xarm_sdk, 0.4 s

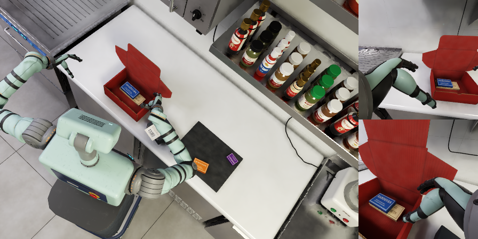R 486 -32 162, 19 60 -77, 97 -23 6, 71, tips 13 -3 104, 18 81 105, 3 81 105. L 405 341 291, 12 -70 -70, -99 -17 0, 81, tips 13 10 103, 18 -89 104, 3 -90 105. Base. Camera -206 -268 1575, 42 3 -91, 40 -90 16
right.set_servo_cartesian([485.7, -31.8, 162.2, 175.7, -39.0, 79.5])
right.set_gripper_position(745)
right.move_thumb(12.7, -2.5, 104.4)
right.move_index(17.5, 80.9, 105.2)
right.move_middle(3.2, 80.6, 105.2)
left.set_servo_cartesian([404.8, 340.8, 290.6, -179.9, -45.2, -80.4])
left.set_gripper_position(850)
left.move_thumb(12.7, 10.4, 103.3)
left.move_index(17.8, -89.1, 104.2)
left.move_middle(3.4, -89.6, 105.2)
base.move(0.0, 0.0, 0.0)

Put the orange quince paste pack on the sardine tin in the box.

right.set_servo_cartesian([450.4, -124.6, 155.8, 176.5, -39.9, 82.1])
right.move_thumb(12.8, -3.1, 104.4)
right.move_index(17.4, 81.1, 105.1)
right.move_middle(3.2, 80.8, 105.2)
left.set_servo_cartesian([404.7, 341.0, 290.6, -179.9, -45.2, -80.3])
left.move_thumb(12.7, 10.2, 103.3)
left.move_index(17.8, -89.0, 104.3)
left.move_middle(3.4, -89.4, 105.3)
base.move(0.1, 0.0, 0.0)
